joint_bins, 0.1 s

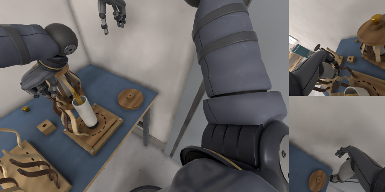R joints 129 26 -120 69 -91 102 -81, 625 -292 383, 0 0 -100, 34 -94 0, 72, tips 15 3 125, 24 90 126, 7 90 125, -10 40 66, -21 39 59. L joints 116 -1 -111 78 91 -107 134, 552 21 248, 4 8 -100, -43 -90 -9, 0, tips 15 -40 124, 17 -54 125, 7 -45 62, -10 -43 56, -22 -42 51. Torso joints 658. Base. Camera 113 -49 569, 53 -42 -73, -62 -79 0

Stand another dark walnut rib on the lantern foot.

128 128 128 128 128 128 128 190 128 128 128 128 128 128 128 128 128 128 128 128 128 128 128 128 127 128 128 128 128 129 0 128 128 128 128 128 128 128 128 128 128 128 128 128 128 128 128 128 128 128
